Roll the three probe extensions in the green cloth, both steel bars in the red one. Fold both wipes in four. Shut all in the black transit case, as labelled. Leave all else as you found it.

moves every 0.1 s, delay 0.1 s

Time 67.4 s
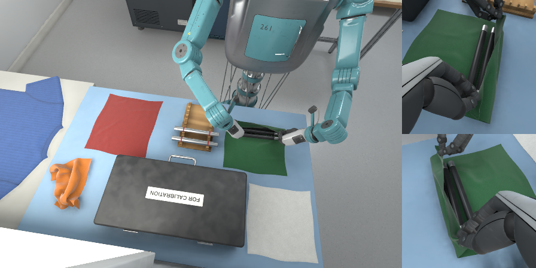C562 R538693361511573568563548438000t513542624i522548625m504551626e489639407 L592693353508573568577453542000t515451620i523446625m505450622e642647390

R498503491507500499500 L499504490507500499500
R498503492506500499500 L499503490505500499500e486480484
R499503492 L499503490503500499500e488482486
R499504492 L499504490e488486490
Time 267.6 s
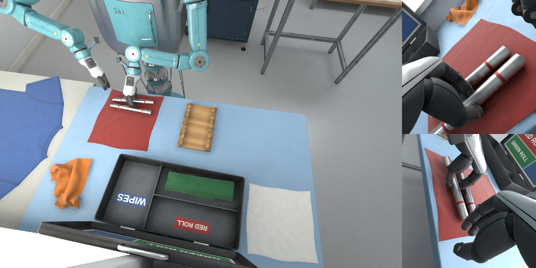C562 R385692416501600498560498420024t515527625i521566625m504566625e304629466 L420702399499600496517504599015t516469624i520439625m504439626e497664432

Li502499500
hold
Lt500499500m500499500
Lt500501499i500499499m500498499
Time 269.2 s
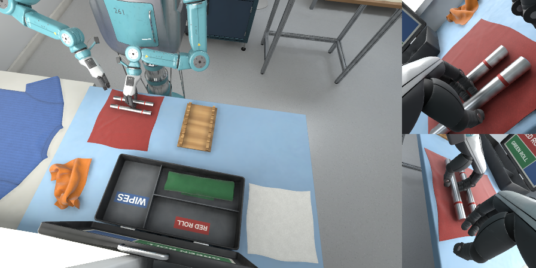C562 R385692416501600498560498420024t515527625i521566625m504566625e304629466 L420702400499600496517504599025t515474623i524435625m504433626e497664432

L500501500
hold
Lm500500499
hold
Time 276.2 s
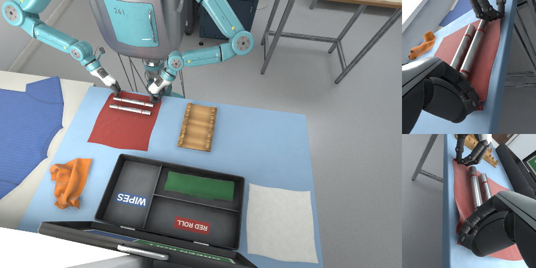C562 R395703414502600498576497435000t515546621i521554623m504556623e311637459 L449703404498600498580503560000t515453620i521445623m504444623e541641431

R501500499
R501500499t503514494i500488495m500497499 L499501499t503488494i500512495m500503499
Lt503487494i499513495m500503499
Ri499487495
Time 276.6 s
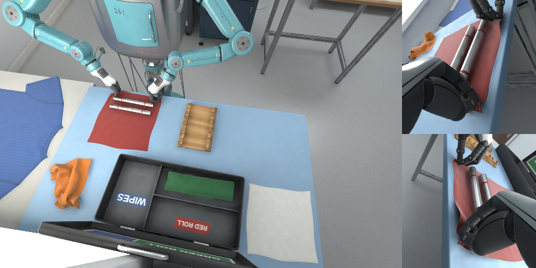C562 R395703414502600498576497435000t515548620i521554624m504553622e311637459 L448703404498600498580503560000t515451620i521445624m504446622e540642431

Rm501497499
R501500499t503514494 Lt504487494
Rm500497499 Lm500502500
Rt504515493i500486494m500497499
hold
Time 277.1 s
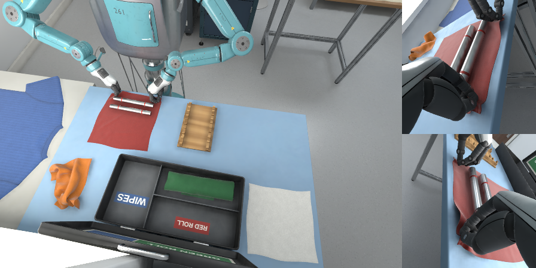C562 R395703414502600498576497435000t514548621i520555624m504553623e311637458 L448703404498600498580503560000t514451620i520445624m504448622e540642431

Rm500496499 Lt504486494i500514495m500502499
hold
Li500514494m501503499
Ri499486494 Lt504485493i500514494
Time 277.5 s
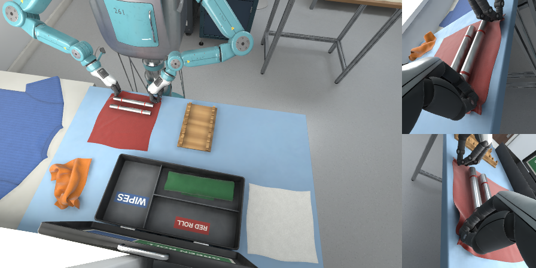C562 R395703414502600498576497435000t514548621i521554624m504552623e311637458 L448702404497600498580503560000t514451621i520445625m504448623e540642431

hold
R500499500 L500500500m500503499
R500498500t503516492 L500499500
R500496500 L500497500i499515494
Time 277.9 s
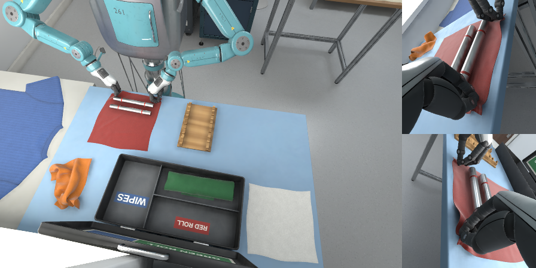C562 R395702414502600498576497435000t514548621i521554624m504552623e311637458 L448702404498600498580503560000t514451621i521445625m505448623e540642431

R499494500 L500494499
R499493499m501496498 L500492499t503485493m500504498
R500492498 L500492499i498515493
R500491498501500500500t501496503i500498501m500499502 L500492498501500500500
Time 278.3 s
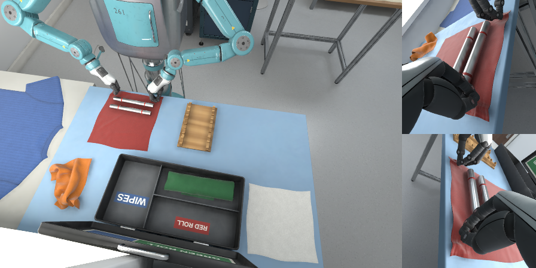C562 R395700414502600498576497435000t514548621i521554624m504552623e310635458 L448700404498600498580503560000t515451621i522446625m504449623e541641430

R500491497502499500500 L499492497503500500500t503484492
R499492496504500500500i500496500 L499492496504500499500
R499493495505500499500t501503499i500494498m500498499 L499492495505500499500
R499494495505500499500t501502499i500496498m500499499 L499493495505500499500
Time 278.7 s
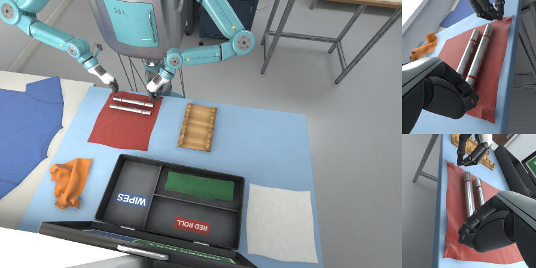C562 R395696412502600502576500435000t515544624i521554626m504551625e310633455 L448696403499600503580500560000t514451621i520445625m504449623e540639427

R500496497i500497499 Lt502492496i500510496m500501500
L500499499t501500499i501505498m500498501
Rm500499500 Lt500507501i501500500m499496502
L500500500
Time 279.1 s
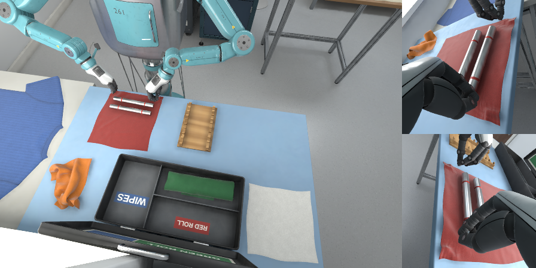C562 R395695412503600506576501435000t515544623i522553626m504551625e310632454 L448695402499600506580497560000t515453621i521445625m504448624e540638426

Rt500499500i499499499m500501500 L500500501500501500500t500507501i500499500m500497501
R500501501499499500500t500496500i499501499m500504500 L499501501499502500500t500509502i500495501m500496501
R500502502t500491501i500506500m500509501 L499501502499503501500t500510502i500494501m500495500
R500502502498498499500t500495501i500503500m500505500 L500501503499504501500t500508501i500494500m500495500
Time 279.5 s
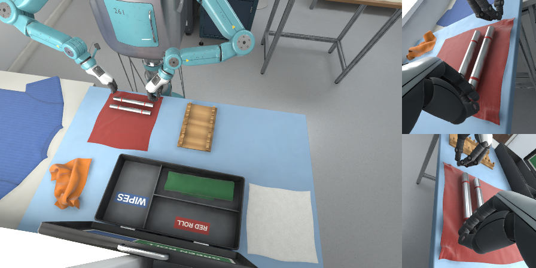C562 R395695412503600505577501436000t515541624i521554625m504553625e310632454 L448695402499600505581498558005t514462623i522442626m503443626e540638426

R500502502498497499500t500492500i500507500m500507500 L500502503498505501500t501506501i500495500m500495500
R500502503498497499500t500497500i500503500m500503500 L499502503498505502500i500497500
R501502503498498499500t500492500i500507500m500507500 L500502503498505501500t501505500i500496500m501496500
R501502503497498500500t500497500i500503500m500503500 L500502503498506501500t500503500
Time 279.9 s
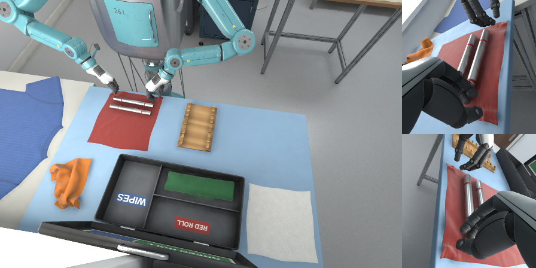C562 R395696413504600502579498438012t515534624i521560625m504561625e309632456 L448696403497600503585501552018t515469624i522436626m503437626e541637426

R500502502497498500500t500493500i500507500m500507500 L500502503498506501500t500505501i500496500m500495500
R500503502498497499500t500497500i500503500m500503500 L500502503498506502500t500503501m500497500
R500503503498497499500t500493500i500507500m500507500 L499501503498506502500t500505500i500495500m500495500
R500503502497498499500 L499502503498505501500
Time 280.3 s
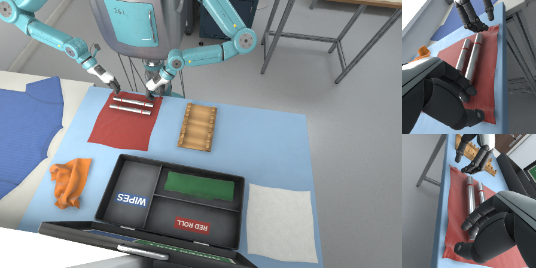C562 R395697413505600499581495442024t515527624i521567625m504567625e309632457 L447697404495600500590504544027t515475625i522432626m504432625e542636427

R500504502498498500500 L500502504498505501500
R500506501499499500500m500501500 L500503504498505501500
R501506500 L500506502499504501500
R500507500 L500509501
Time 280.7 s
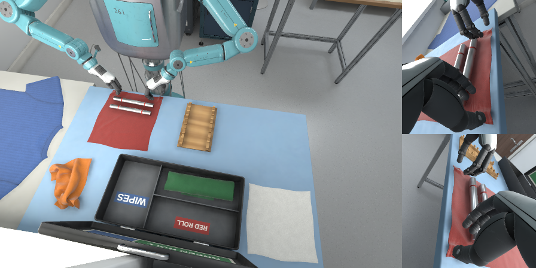C562 R395699414506600496582493443033t514523624i521571625m504571625e309633458 L447698406494600497593507537034t515478624i522429626m504429625e543636427

R500506500 L500508500
R500504500 L500506500
hold
hold
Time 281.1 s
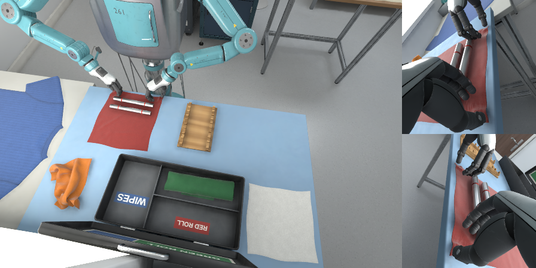C562 R395701414506600496582493443033t514523624i521571625m504571625e309634458 L447701406493600497593507536034t515478624i522429626m504429625e542637428

hold
R500501500 L500501500
R500502500 L500502500
R500503500 L500503500
R500504500 L500504500
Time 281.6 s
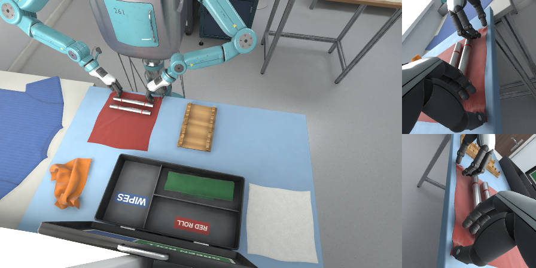C562 R395701414506600496582493443033t514523624i521571625m504571625e309634458 L447701406493600497593507536034t515478624i522429626m504429625e542637428

R500504500 L500504500
Rt501500500 L500504500
R500503500
hold
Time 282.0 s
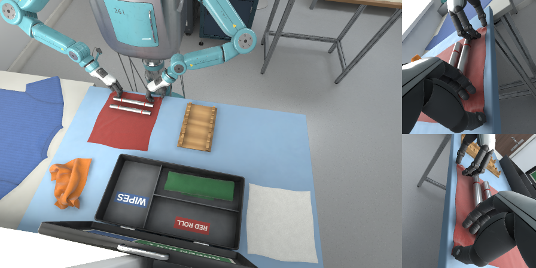C562 R395702414505600496582493443034t514523624i521571625m504571625e310635458 L447702406494600497593507536034t514478624i522429626m504429625e542637428

Rt501499501 Lt501500501
hold
Rt501501500i500498500m500498500 Li500501500m500501500
Rt501506499i500497499 L500504499t501498500
R500504499t502513498i500492499m500496499 L499504499t501497500i500503500m500502500
R501503499t502520495i500488497m500493498 L499505499t501494499i499503499m500502499
R502503499t502523492i499486496m500491497 L499505499t501488498i499507499m500503499
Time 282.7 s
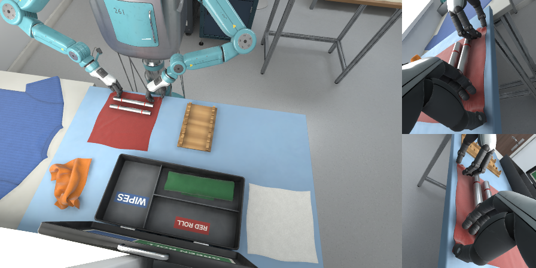C562 R395702414505600496582493443021t515531623i521565624m504568625e310635458 L447702406494600497593507536032t515477625i522431626m504431625e541637427

Rt501515495i499490497m500493498 L499504499t502482495i499510497m500505498
R501500499t500504499i500496500m500496500 L499504499t502483495i500510497m500506498
R501500499t500501501i500497500 L498503499t502484494i500511496m500507498
R501500499t500500501i500497500 Lt501486495i500510497m500507499
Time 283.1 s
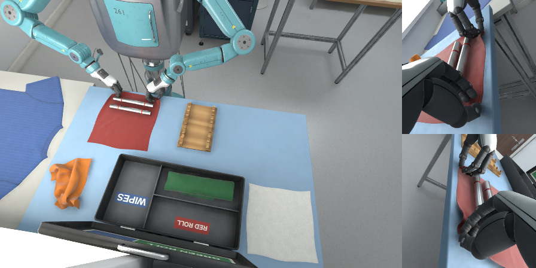C562 R396703414506600496582493443000t516544620i521558623m504560623e310636458 L446703405494600498593507536004t517459620i521442622m504437623e541638427

R501500498t500499502i500499501m500499501 L499500500t501488496i500509498m500506499
Rt500497502i500500501 L499500499m500504499
R501501499t500497502 L498500499t501490496i499510497m500503500
R501501499t500497501 L498501499t500492498i499509498
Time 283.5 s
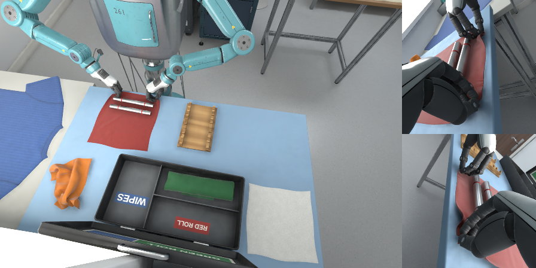C562 R397703413506600496582493443001t516542622i521556624m504559624e311636457 L446703405493600497593507536000t517455620i521443623m504443622e540638427

R501501499t500496502i500502501m500500501 Lt500495499i499507498m500501501
R501502499t499493502 L499502499
R501502499t500498501m500501501 L498502499t500496499i500506498
R501503499t500504499i500497499m500499499 Lt501495498m500501500
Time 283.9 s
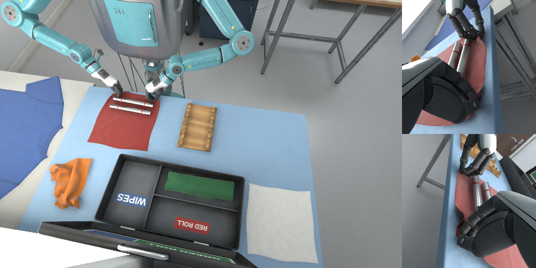C562 R397702413506600496582493443004t516539623i521558625m504559625e311636457 L445703405493600497593507536000t516456621i521444624m504444623e540639427

R501503499t501510497i500493498m500497499 L499502499t501492497i500507498m500502500
R501503499t502516494i500490496m500495498 L499502499t501489496i499509497m500503499
R501502499t502519491i499487494m501493497 L499502499t502483493i499513495m500505498
R501502499t503519490i499486494m501493497 L499502499t503480491i499515494m500506498
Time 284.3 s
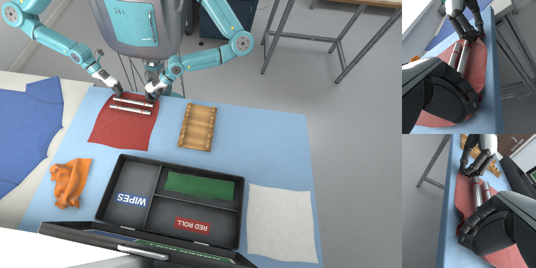C562 R398703412506600496582493443000t516547621i521554623m504556624e311636456 L444703405493600497593507536000t516457622i521445624m504446623e539639427

R502502499t503517492 L499503499t503477488i499517492m501506497
Rt505519490i499485493m500495498 L499503499t503476488i499518492m501507497
Rt505520490i499484493m500495498 Li500519492
Rm500494497
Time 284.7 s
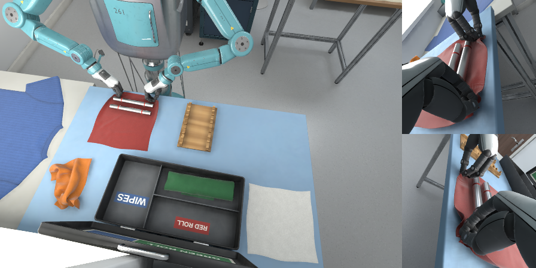C562 R398703412506600496582493443000t513549620i519554623m505553623e312637456 L444703405493600497593508536000t515456622i519445624m504447623e539639426

Rt505520489i500483492 L500503500t504475487i499519491m500508496
R500502500
Rt504519490m500493497 Lm500508496
Rt504515491i495492496 Li499518491
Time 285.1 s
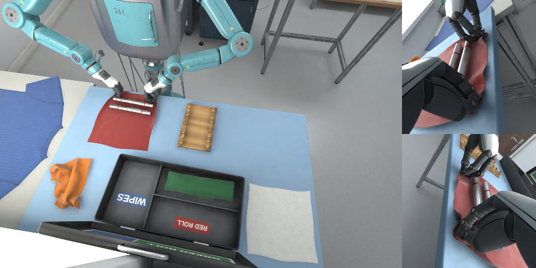C562 R398703412506600496582493443000t516555618i524545620m504553623e312637456 L443703405493600497593508536000t514455621i520447624m504447623e539640426

Rt502509495i496497499m500495498
Rt502501500i497499500m501499500
Rt503494504i500501501m501501501
Ri500502501
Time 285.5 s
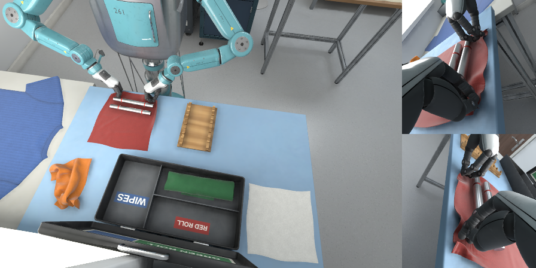C562 R398703412506600496582493443000t514559616i521546621m504551623e312637456 L443703404493600497593508536000t514455621i520447624m503448623e539640426

R500500500t503496503i500500501
R500498500t503497502m501499500
R500496500t502492503i499502501m500500501
R500495499t501484506i500507502m500504501
R499494500t501477508i500513504m500508502
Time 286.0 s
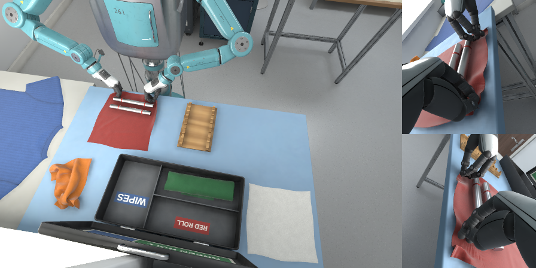C562 R398702412506600496582493443000t514558616i521546621m504551623e312636456 L443703404493600497593508536000t514455621i520447624m503448623e539640426

R499493501500499501500i501512504m501507502
R498494502501498502500t501472508i501517504m500511502
R498496502502497502500t501476508i501512504m500507502
R497498501502498502500t500471508i502517505m500512503
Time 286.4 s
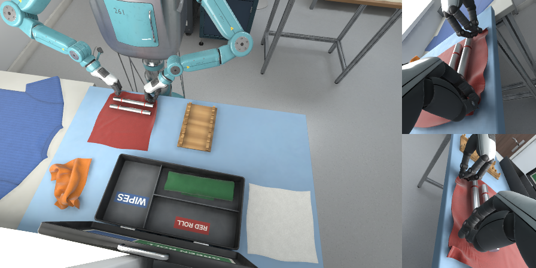C562 R397699413504600497583495445000t514557615i521548621m504553622e311634455 L443703404493600497593508536000t514455621i520447624m503448623e539640426

R498499501t500469508i503520506m499515503
R499500501500499501500t499468507i503520506
hold
Ri499507502m501503501
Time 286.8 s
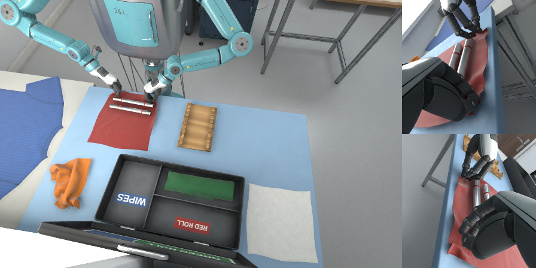C562 R397699413502600498584497446019t513532622i524565626m503567625e311634454 L443703404493600497593508536000t514455621i520447624m503448623e539640426

Rt500496501i498502500
Rt501499501m501500500
Rt501500501
Ri499500499
hold
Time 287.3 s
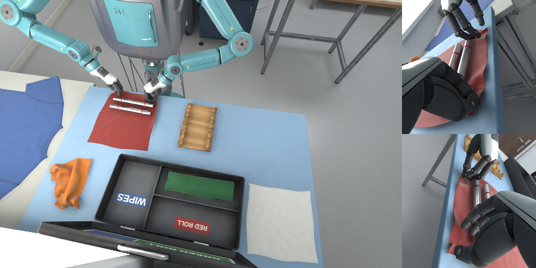C562 R397699413502600498584497446028t514525623i522568626m504568625e311634454 L443703404493600497593508536000t514455621i520447624m503448623e539640426

R500501500500500499500t501501501i499499499
R500503500
R500504500499500498500
R500505499
R500505499499500498500
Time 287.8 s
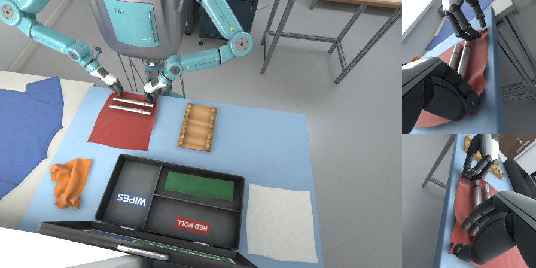C562 R397700413504600497584495447027t515526624i521567626m504568625e310634455 L443703404493600497593508536000t514455621i520447624m503448623e539640426

R501505500499500498500
R500504500499500498500
R500503499499500499500
R500503500499500499500
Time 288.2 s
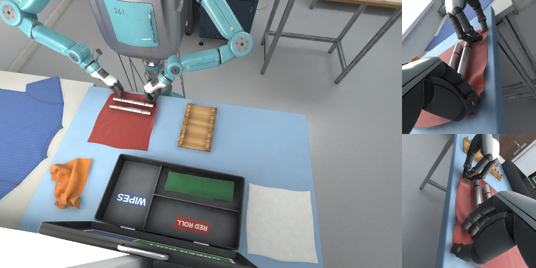C562 R397702413507600496584492447027t515526624i521567626m504568625e310635456 L443703404493600497593508536000t514455621i520447624m503448623e539640426

R500503500
hold
hold
Rt501502500i500498500m500499500
R499503500t501508498i500494498m500497499
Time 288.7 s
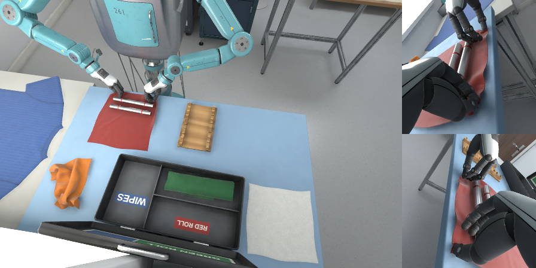C562 R397702413507600495584491447026t515526624i521567626m504568625e310635457 L443703404493600497593508536000t514455621i520447624m503448623e539640426

Rt502513497i500491498m500495499
Rt501513497i500492498m500495499
Rt501507498
Rt500501500i500499500
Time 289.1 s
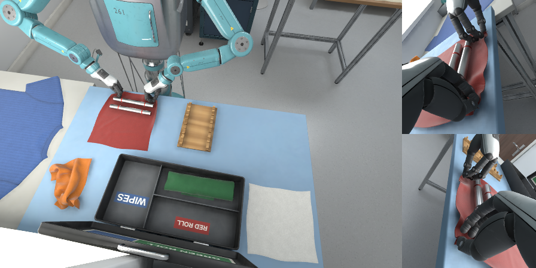C562 R397703413507600495584491447005t516540621i521558623m504562624e310635457 L443703404493600497593508536000t514455621i520447624m503448623e539640426

Rt499497501
Rt499496502i500501501
R499500500t500498501
Rt500504499i500497499m500498499
Ri500496499m500497500
Rt500505499i499496499
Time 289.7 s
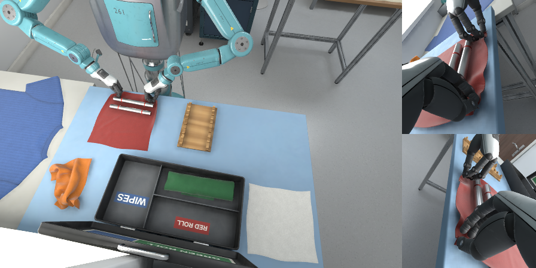C562 R397703413508600495584491447005t516539622i521557623m504561624e310635457 L443703404493600497593508536000t514455621i520447624m503448623e539640426

R500500501t501509497i499493498m500496499
R499500501
Rt501506498i500495498
Rt501503500i500496499m500499501
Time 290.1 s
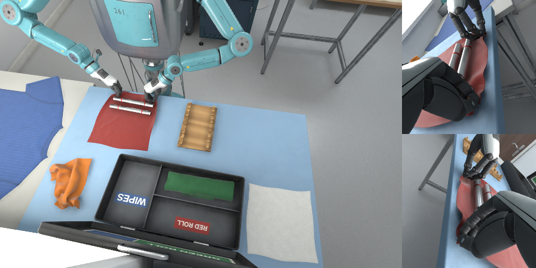C562 R396703413508600495584491447000t516544620i520553623m504557623e310635457 L443703404493600497593508536000t514455621i520447624m503448623e539640426

Rt500498501i500500501m500500501
Rt500497502i500500501m500501501
Rt500496502
Rt500496502i500501501m500501501
Rt500499501i500499500m500499501
Rt501507498i500494498m500496500
Rt502516493i499488495m501493497
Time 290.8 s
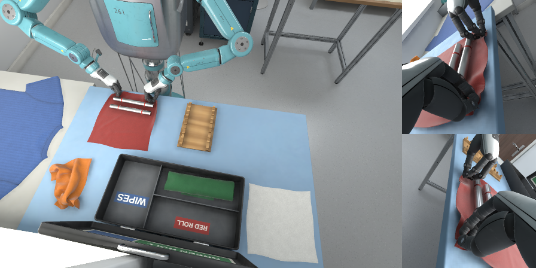C562 R396702413508600495584491447000t515541623i521554625m504557625e310635457 L443703404493600497593508536000t514455621i520447624m503448623e539640426

Rt503520491i499486494m501492496
hold
hold
Ri499486494
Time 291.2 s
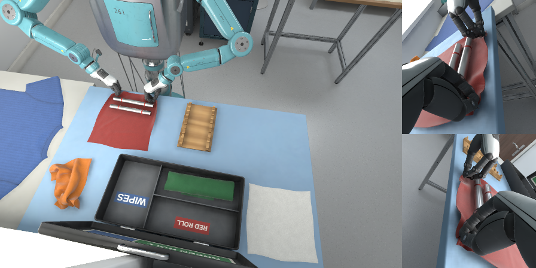C562 R396703413508600495584491447000t514547621i520553624m505551623e310635457 L443703404493600497593508536000t514455621i520447624m503448623e539640426

hold
Rm500496499
Rt504516493i501485493
hold
Ri501484493
R500499499501500500500m500496498 L501501499
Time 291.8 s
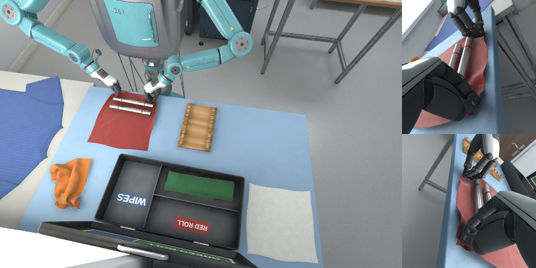C562 R396703413508600495584491447000t513546621i518553624m505551623e310635457 L443703404493600497593508536000t514455621i520447624m503448623e539640426

R500497498t505517492 L501499499501500499500
R500494497502500500500m500495498 L500496498502500499500
R500492496503500500500 L499493497503500500500t505476487
R500493496504500499500 L498492496504500500500
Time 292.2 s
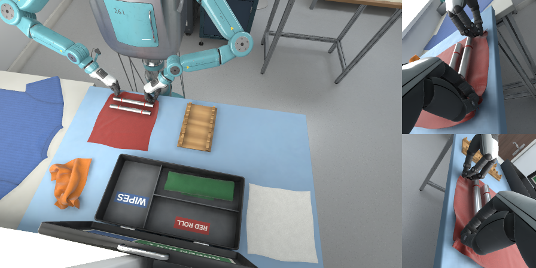C562 R396700412508600498584493447000t513546622i517553625m504551624e310633456 L443701404494600500593506536000t514455621i520447624m503448623e539638425

R500495496504500499500 L499493496504500499500
R499496495504500499500t505518492 L499495496504500499500
R499496495505500499500 L499495495505500499500
R500496496504500500500 L500496495505500500500
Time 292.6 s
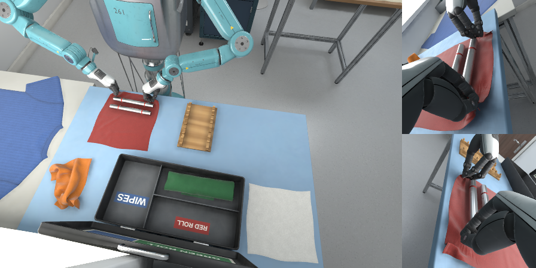C562 R396698411509599505584495446000t513546622i517553625m504551624e310631452 L443698402495600507593502537000t514455621i520447624m503448623e537636421

R500497496504500500500 L500497496504500500500
R499498497t504511495i503489496m500498499 L500498497
R499499498502500500500t503502498i504494498m500501500 L499498498501500499500
Rt502495500i503499500m500503501 L500499499501500500500
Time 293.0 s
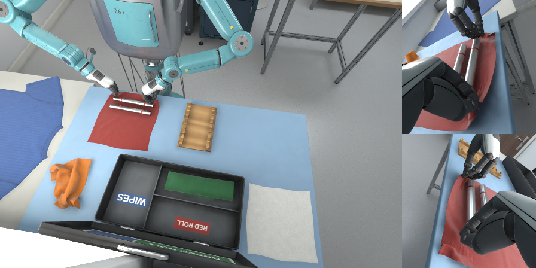C562 R396697410509599509584497446000t514546622i520553625m504551624e310629450 L443697401496599511593500537000t514455621i520447624m503448623e537635419

Rt501495501i501500500
L500500500
Rt501502499i500497499m500499500
Rt500497502i500499501m500497501
